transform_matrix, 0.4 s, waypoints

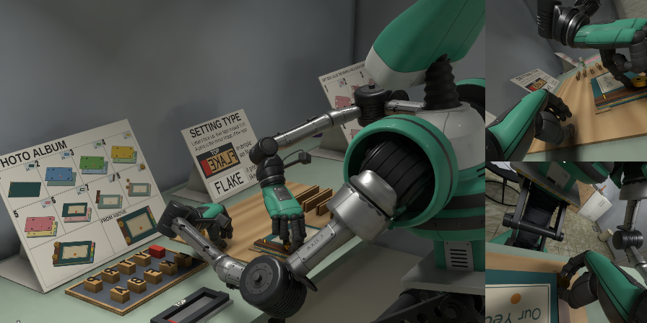R 384 32 819, -1 0 -100, -87 49 1, 17, tips 15 31 124, 24 62 125, 7 64 125, -10 40 62, -21 40 56. L 540 71 806, -4 -51 -86, -25 84 -49, 12, tips 15 -34 124, 21 -61 126, 4 -61 125, -12 -61 122, -28 -64 109. Base. Camera -424 1378 1522, 55 -78 -31, -82 -57 0
right matrix: -0.493 -0.870 -0.011 0.384 -0.870 0.493 -0.001 0.032 0.006 0.009 -1.000 0.819; gripper: 0.017; thumb: 0.015 0.031 0.124; index: 0.024 0.062 0.125; middle: 0.007 0.064 0.125; ring: -0.010 0.040 0.062; little: -0.021 0.040 0.056
left matrix: -0.967 -0.251 -0.039 0.540 -0.196 0.837 -0.511 0.071 0.161 -0.486 -0.859 0.806; gripper: 0.012; thumb: 0.015 -0.034 0.124; index: 0.021 -0.061 0.126; middle: 0.004 -0.061 0.125; ring: -0.012 -0.061 0.122; little: -0.028 -0.064 0.109
base: 0.000 0.000 0.000

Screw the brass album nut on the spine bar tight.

right matrix: -0.980 -0.199 0.001 0.384 -0.199 0.980 0.010 0.032 -0.003 0.010 -1.000 0.818; gripper: 0.002; thumb: 0.017 0.042 0.121; index: 0.023 0.056 0.123; middle: 0.006 0.057 0.122; ring: -0.010 0.041 0.058; little: -0.021 0.040 0.053
left matrix: -0.966 -0.254 -0.045 0.540 -0.197 0.840 -0.506 0.071 0.166 -0.480 -0.861 0.797; gripper: 0.032; thumb: 0.011 -0.015 0.127; middle: 0.004 -0.061 0.126
